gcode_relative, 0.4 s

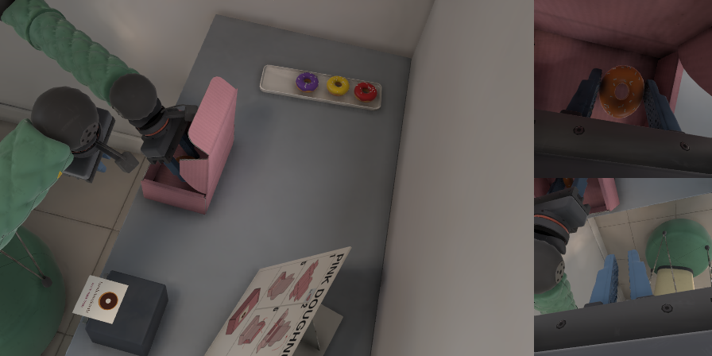R 569 104 1056, -9 32 -94, 10 -94 -33, 14. L 649 269 872, 49 5 -87, 11 -99 0, 50. Base. Camera 988 -354 1889, -14 54 -83, 93 36 8

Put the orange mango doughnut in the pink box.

T1 G91 G1 X0.3 Y0.8 Z-0.2
T2 G91 G1 X20.4 Y2.5 Z-42.9 A-0.1 B0.2 C0.0 S63.8
